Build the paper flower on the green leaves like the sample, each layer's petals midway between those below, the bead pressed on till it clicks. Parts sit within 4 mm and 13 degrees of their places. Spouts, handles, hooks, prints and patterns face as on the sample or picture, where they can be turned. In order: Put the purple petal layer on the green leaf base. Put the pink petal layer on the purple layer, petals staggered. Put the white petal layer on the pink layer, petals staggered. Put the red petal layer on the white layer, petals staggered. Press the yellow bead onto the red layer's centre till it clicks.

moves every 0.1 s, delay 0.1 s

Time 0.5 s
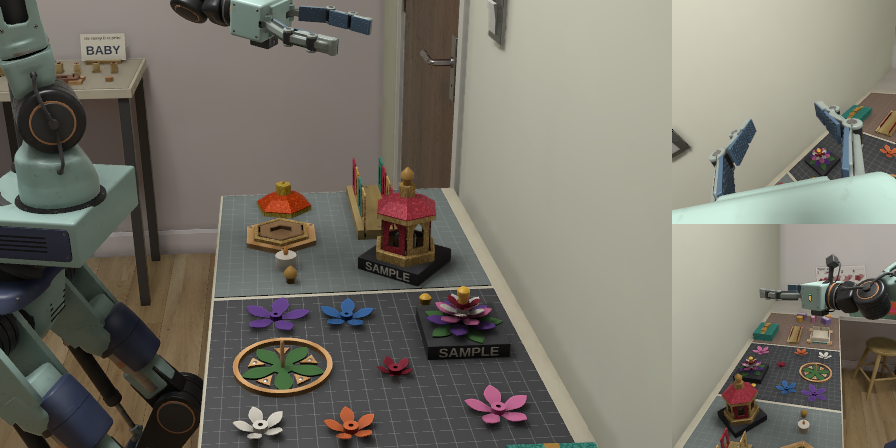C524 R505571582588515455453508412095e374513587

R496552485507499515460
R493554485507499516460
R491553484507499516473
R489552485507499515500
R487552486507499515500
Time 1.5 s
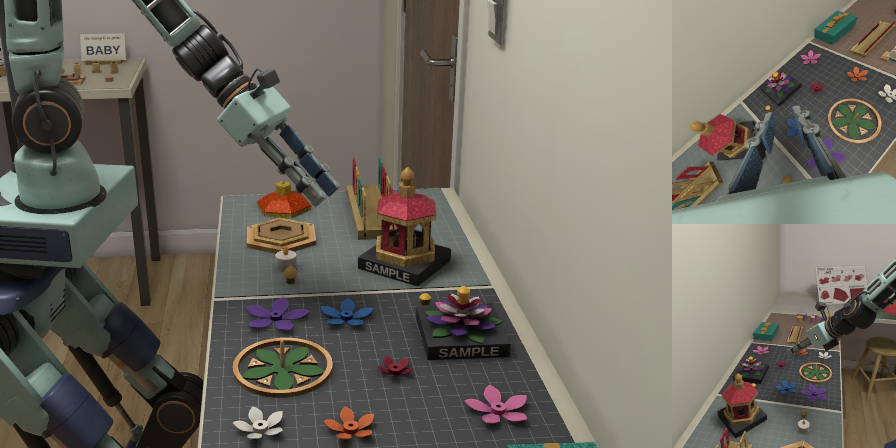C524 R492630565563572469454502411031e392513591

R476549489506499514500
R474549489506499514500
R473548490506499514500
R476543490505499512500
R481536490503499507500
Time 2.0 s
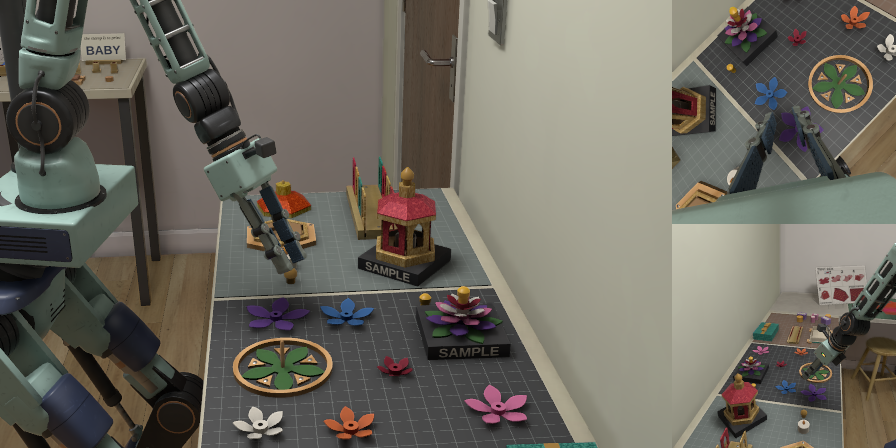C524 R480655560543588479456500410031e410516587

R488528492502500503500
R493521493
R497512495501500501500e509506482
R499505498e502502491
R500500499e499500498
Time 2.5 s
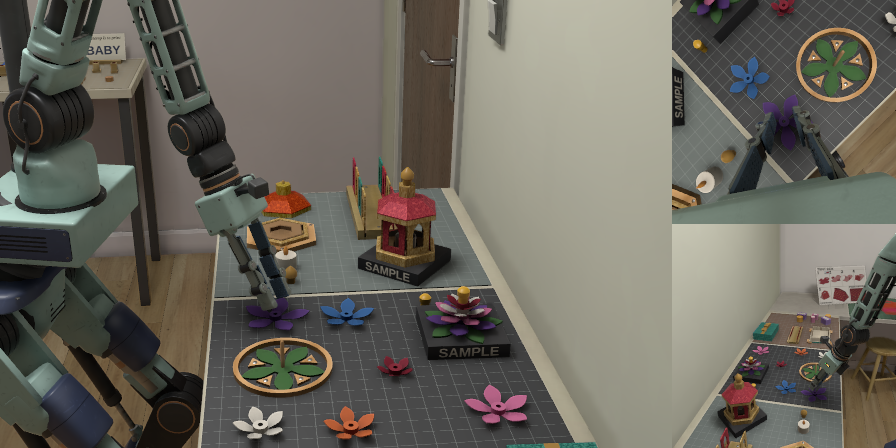C524 R476665556540589481456500410031e417520576

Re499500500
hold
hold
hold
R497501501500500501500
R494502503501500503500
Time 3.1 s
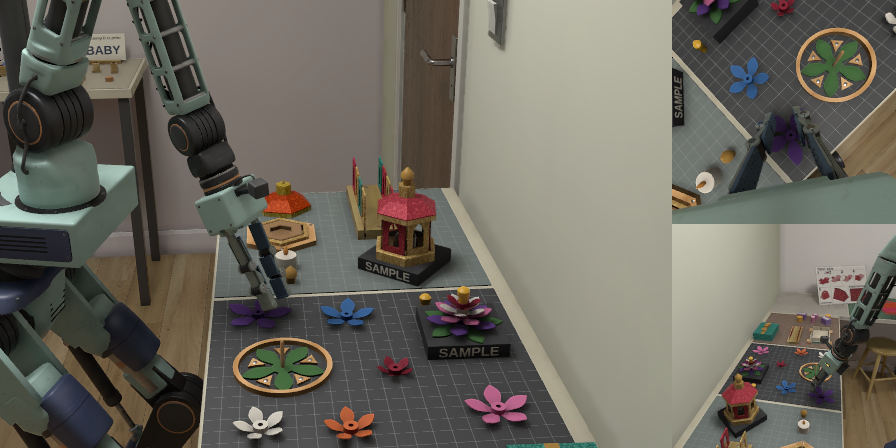C524 R476665556540590481456500410031e417520576

R491503504503500505500
R491504504503500506500
R491504505502500505500e502500503
R493504505e500500498
R495503502501501501500
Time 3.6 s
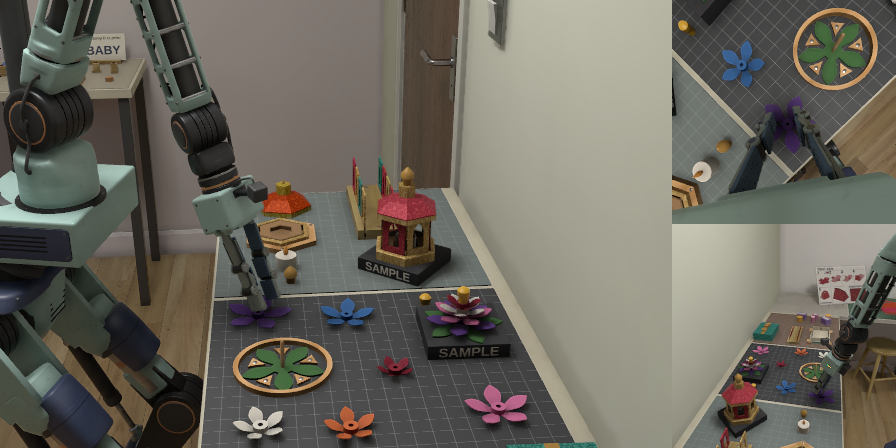C524 R471666558532593484456500410031e417520578

hold
R500500500
hold
R500500500500499500496
R500502500
R499505499
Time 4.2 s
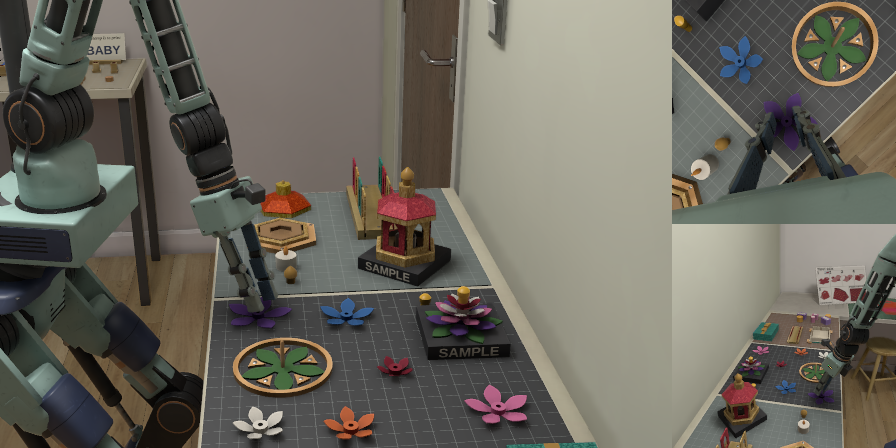C524 R471667559532593484456500410027e418520577

R499506500
R500506500
R501506500
R500506500
R500505500
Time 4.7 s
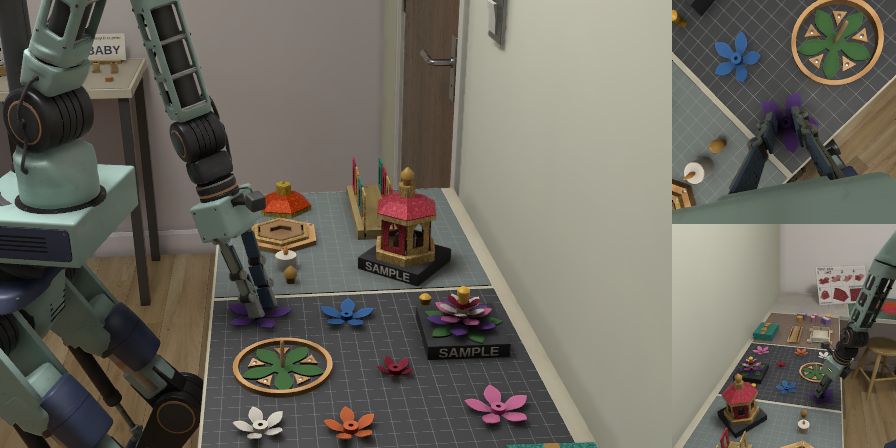C524 R470671559532593484456500410027e420522573

R500505500
R500505500
R500500500
hold
R500500500
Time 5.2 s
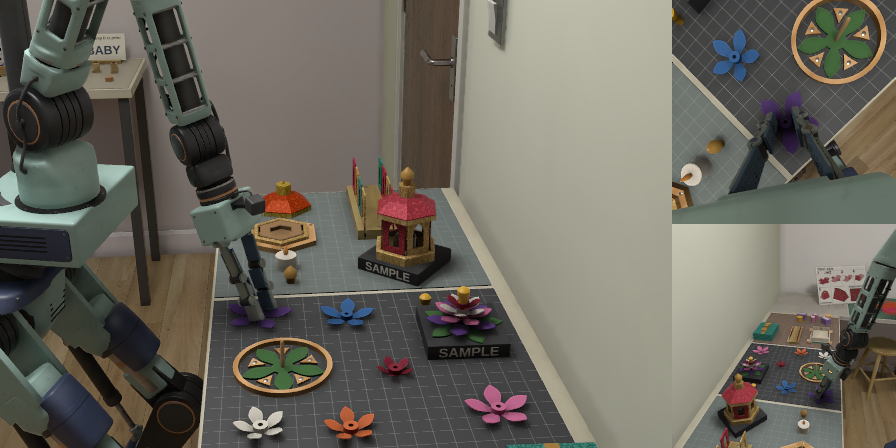C524 R470671559532593484456500410027e421523572

hold
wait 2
R500500500500500500490
hold
hold
R500500500500500500496
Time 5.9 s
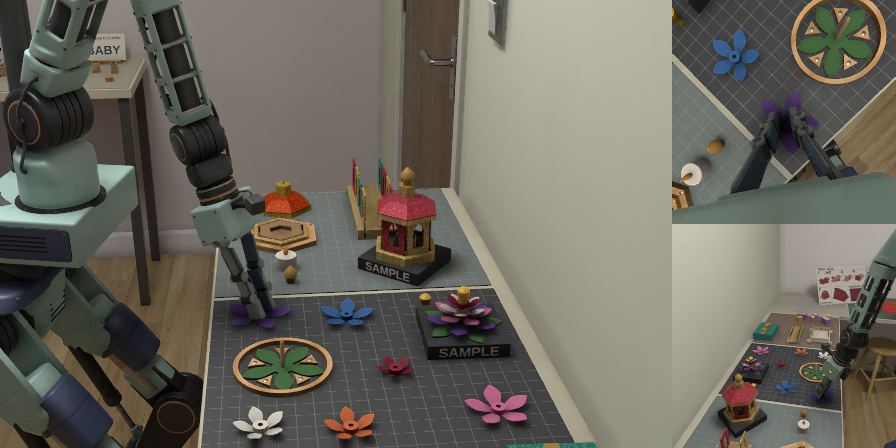C524 R470671559532593484456500410019e421523573

R500499500
R500496500500500500496
R500492500
R500487500
R500484500
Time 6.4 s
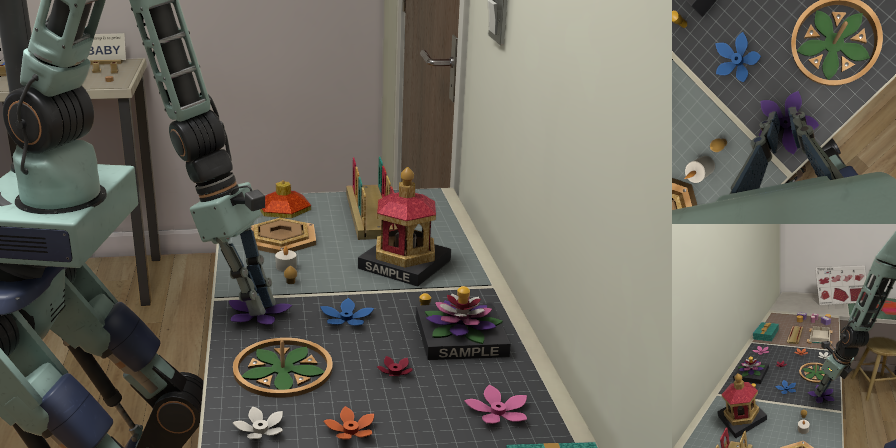C524 R470669559532593484456500410019e419521574

R500483500
R500486500
R500493500
hold
hold
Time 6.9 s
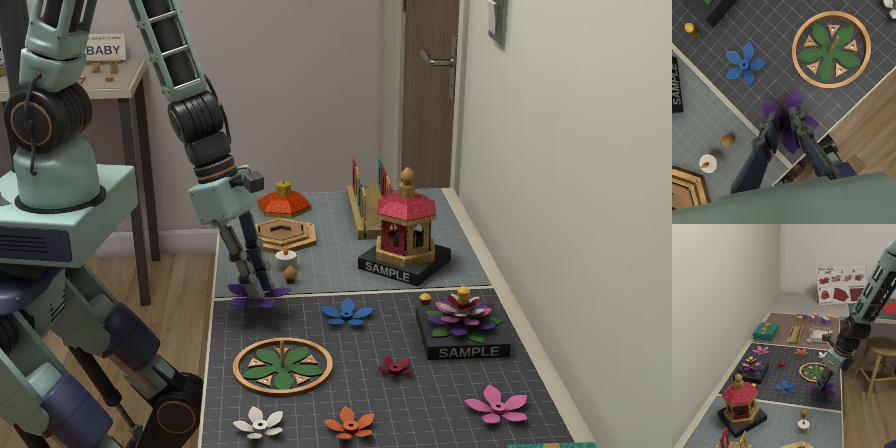C524 R470662559532593484456500410019e413518584

hold
R502496495
R504492489
R506492480500497500500
R509494471500494500500
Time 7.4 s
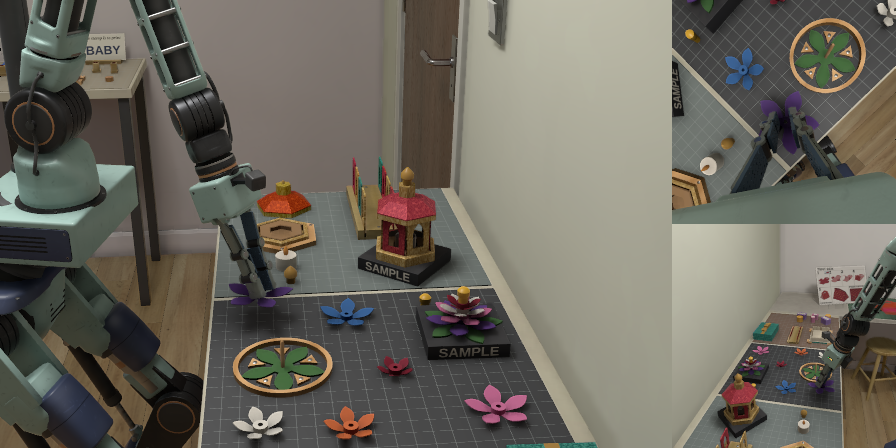C524 R471660556532593485456500410019e413517585

R511495463500492500500e504504480
R514494458500491499500
R514494456500491499500
R513494457500491500500
R512496463499492500500
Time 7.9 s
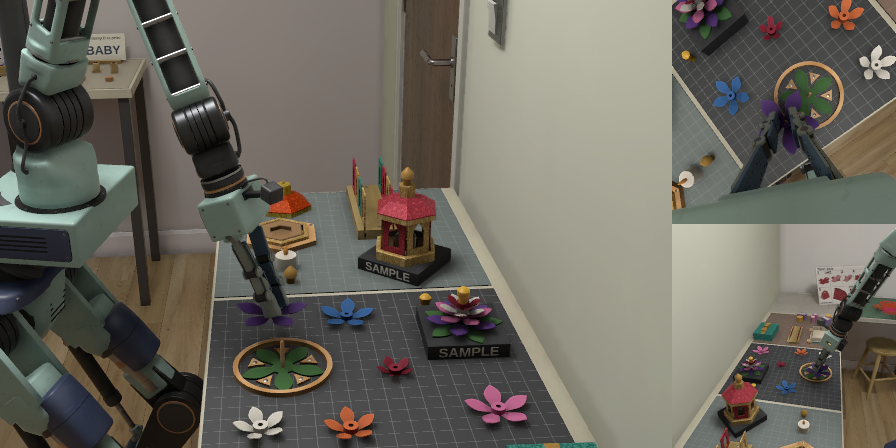C524 R479657534534594490471501404019e415520574

R510498469499494499500
R507500477
R505501485
R502502493
R501500497
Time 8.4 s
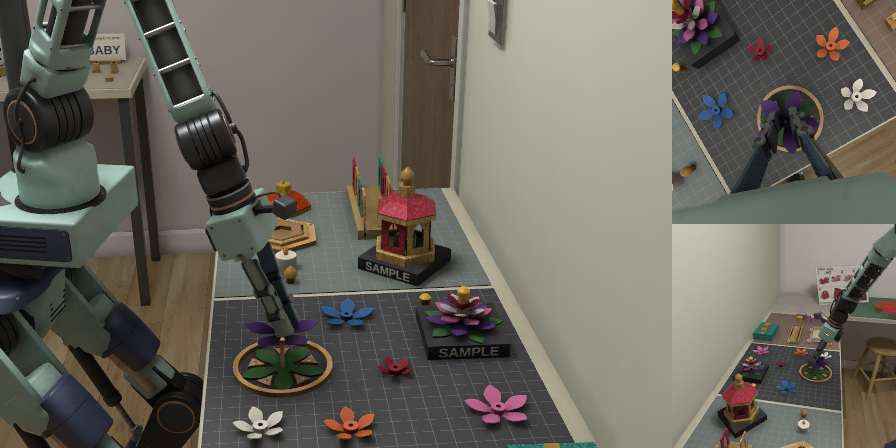C524 R483657522535593492478500402019e419524566

hold
hold
R500501500
R499503500
R499505500
R499505500
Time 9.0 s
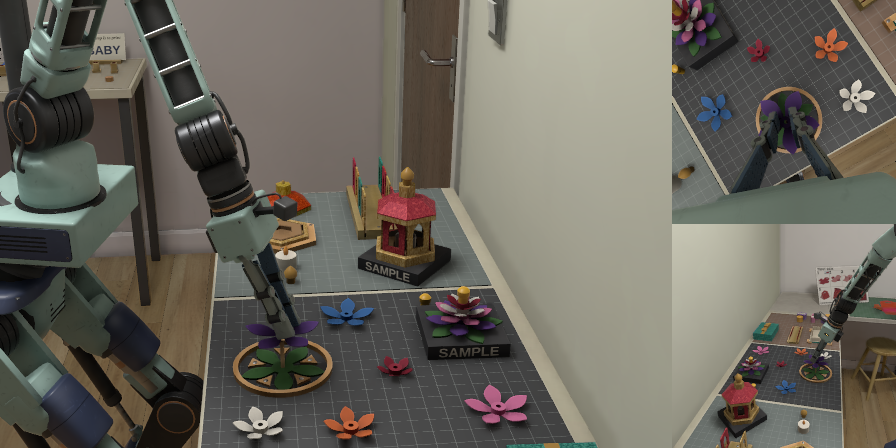C524 R483657521535593492478500402019e420524565

R500506500
R500506500
R500506500
R500505500
R500505500
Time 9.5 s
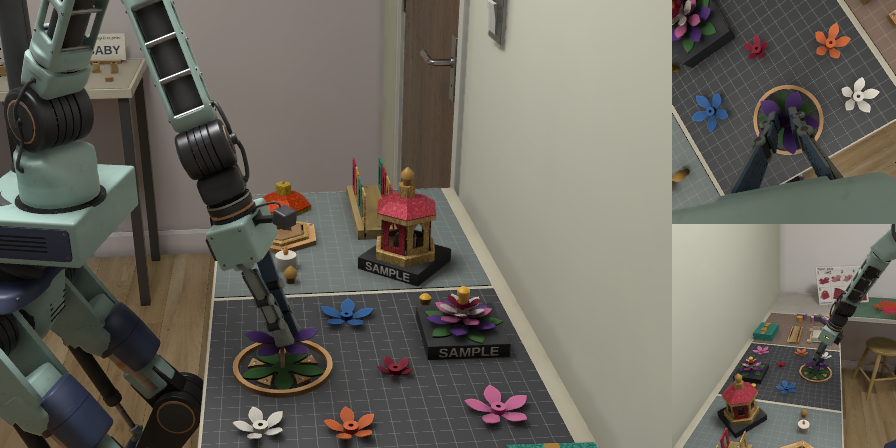C524 R483661521535593492478500402019e421525563

R500506500
R500506500
R500506500
R500505500
R500505501
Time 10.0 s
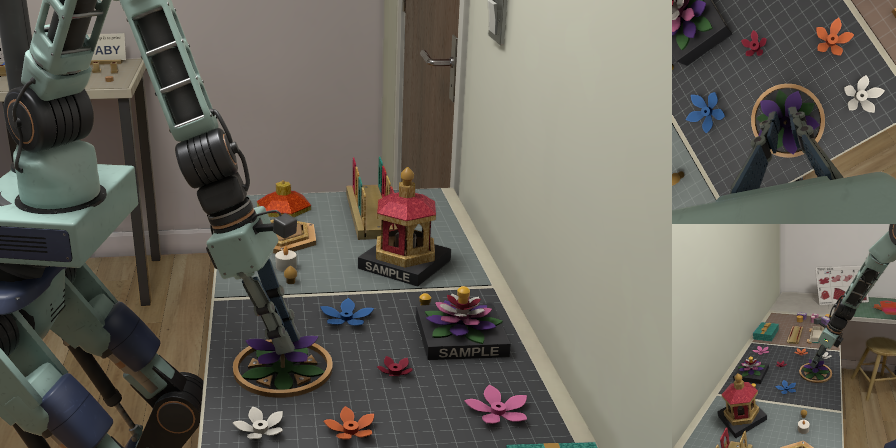C524 R483664521535593492478500402019e422527560

R500506500
R500506500
R500506500
R500505500
R500505500
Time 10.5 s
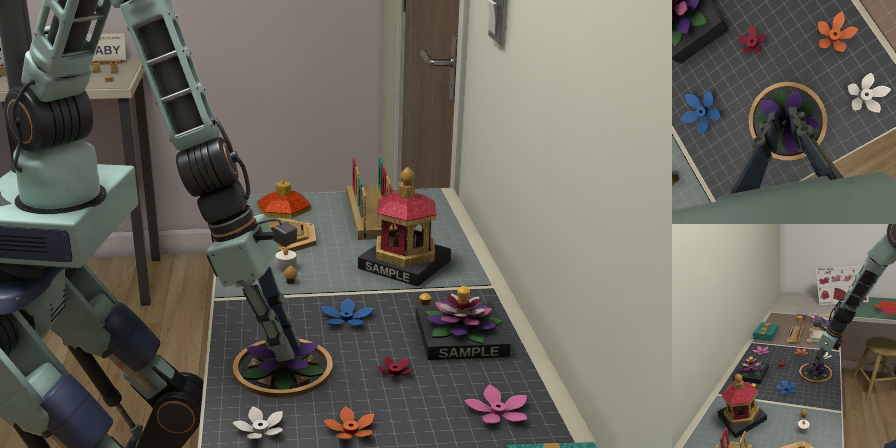C524 R483667521535593492478500402019e422528558

R500506500
R500506500
R500506500
R500505500
R500505500
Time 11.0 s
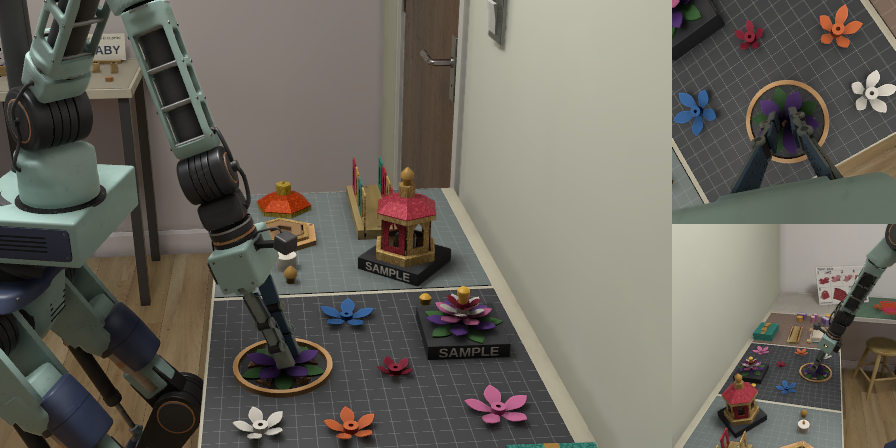C524 R483670521535593492478500402019e423530555

R500505500
R500500500
hold
hold
hold
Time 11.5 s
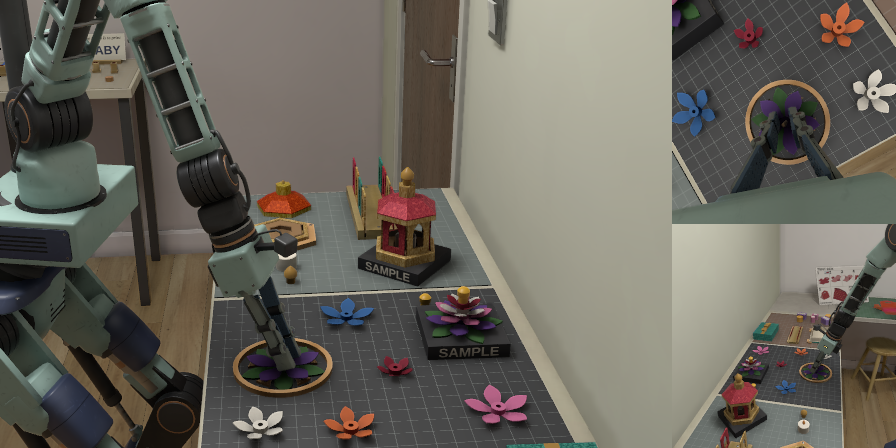C524 R483671521535593492478500402019e423530555

hold
hold
R500500500500500500510
R500500500500500500505
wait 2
R500497500
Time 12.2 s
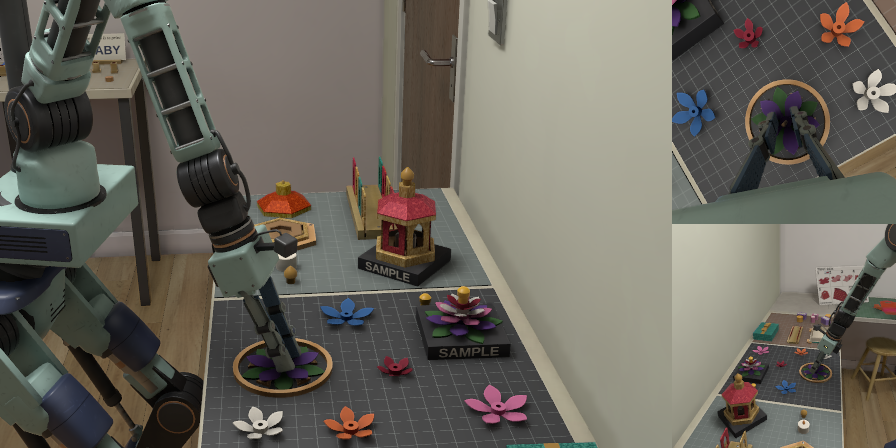C524 R483671521535593492478500402024e423530555

R501489499
R506484498500499500508
R516486494500499499500
R527491489500500498500
R539496485499500497500
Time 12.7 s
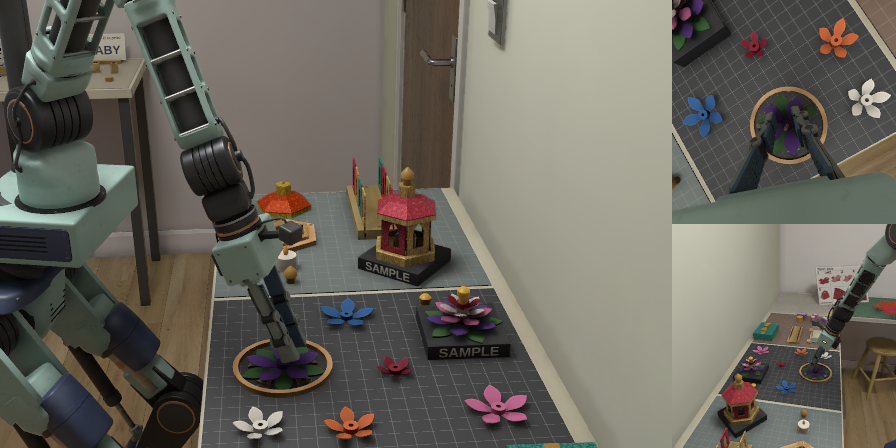C524 R488665519536593492479500402032e425529559

R548499482499499496500
R551499481499499496500
R552499480499500495500
R553499481498499495500
R552499479498499495500
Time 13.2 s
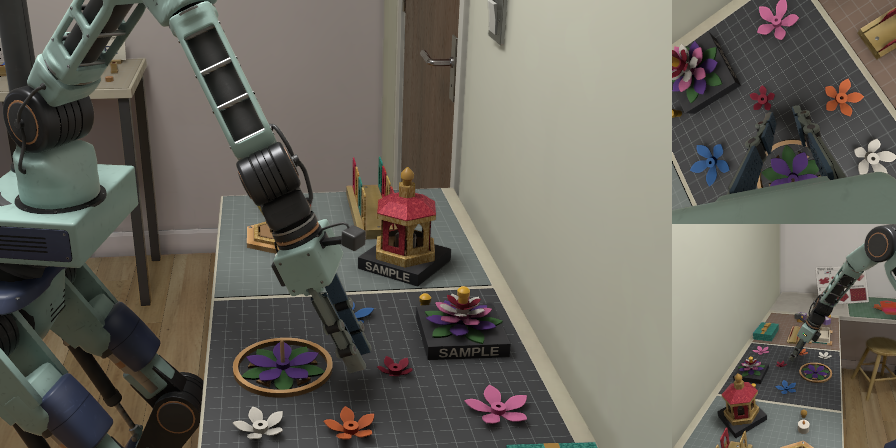C524 R511664512542590492480501402032e437538558

R553499480499500495500
R551499480499500494500e520529489
R552499480498499494500e519531488
R549500480498500495500e519533490
R542502484499500496500e517533492
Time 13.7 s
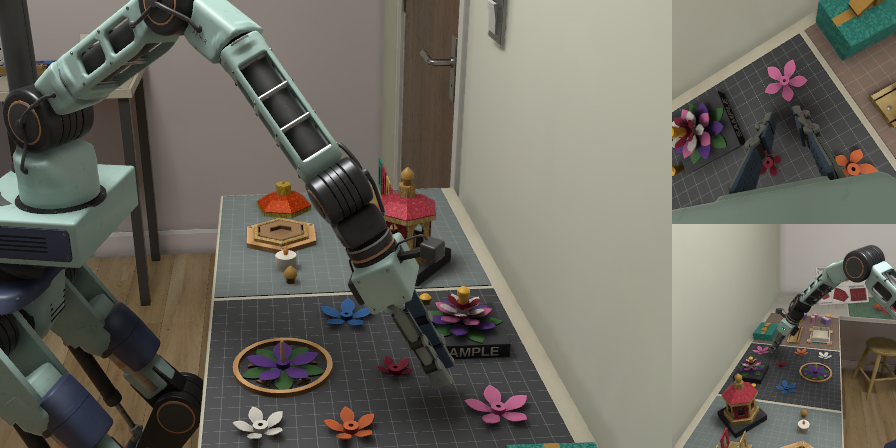C524 R540663502549587491482500402032e450553554

R534505487499500496500
R523508490
R514509493
R506506496
hold
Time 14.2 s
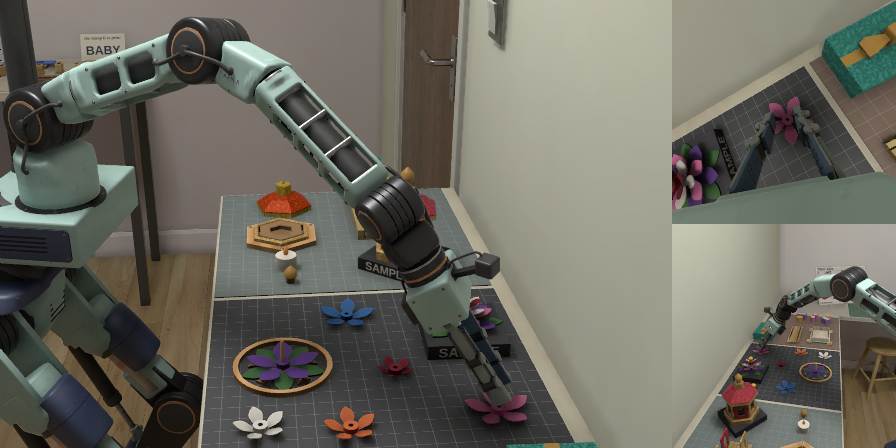C524 R556666496553585491482500402032e457569551

R500499500
hold
R500500500500500500493
R501502500
R501504499
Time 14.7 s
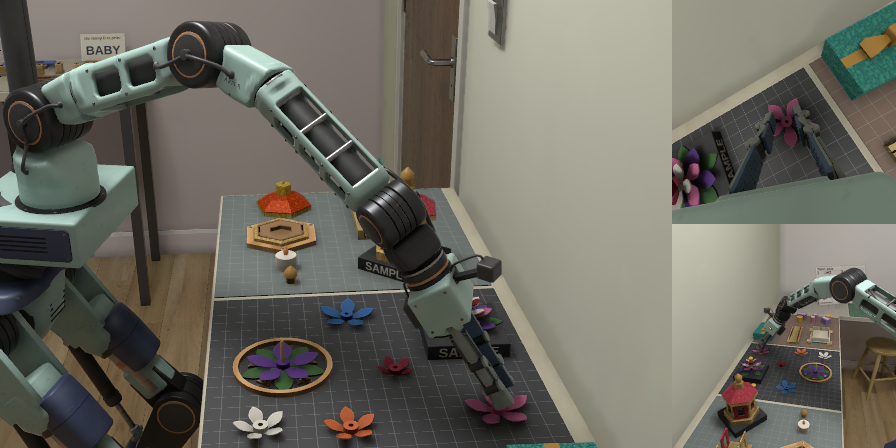C524 R557667496553584490482500402026e458570551

R500506500
R500506500
R500506500
R500506500
R500506500
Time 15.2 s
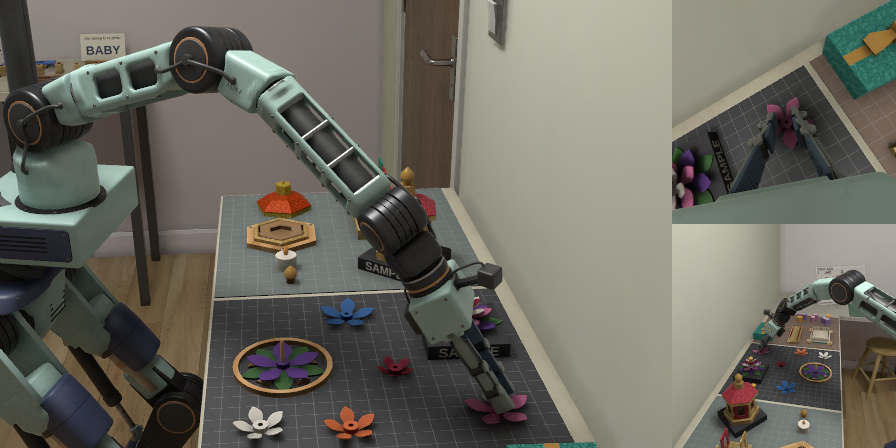C524 R557669496553584490482500402025e458571551

R500506500
R500506500
R500500500
hold
hold
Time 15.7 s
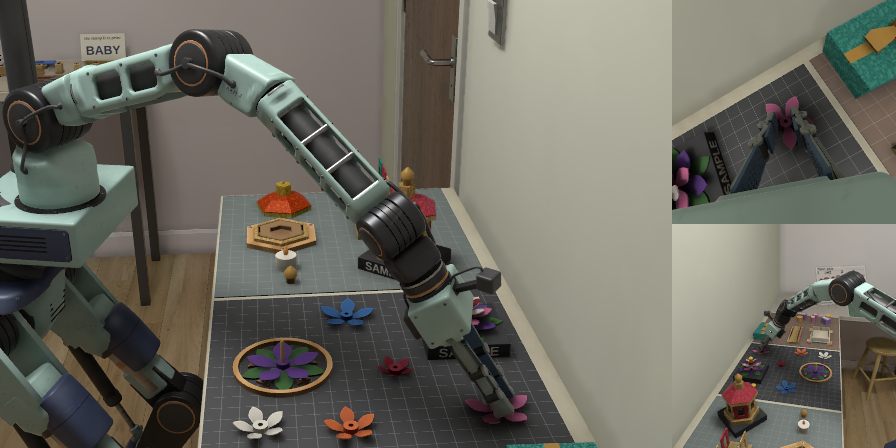C524 R557671496553584490482500402025e458572550

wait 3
R500501500
R500501500500499500490
hold
R500501500500500500500
hold
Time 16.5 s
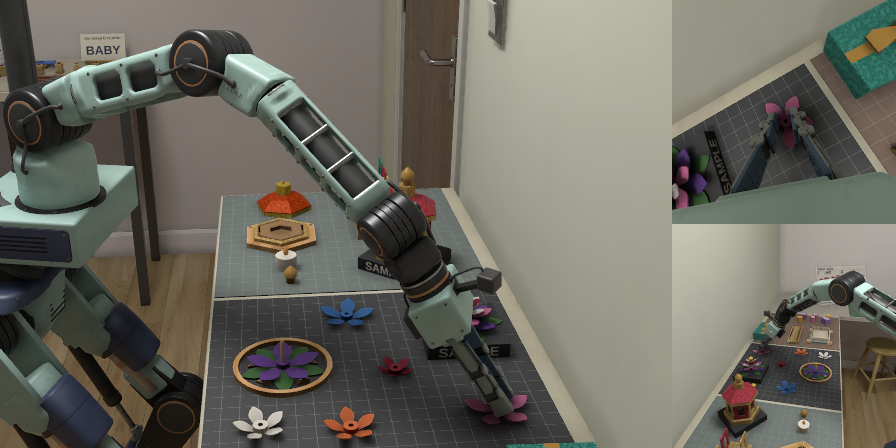C524 R557671496553584491483500401019e458572550

hold
R500497500
R500493500
R500487500
R500484500
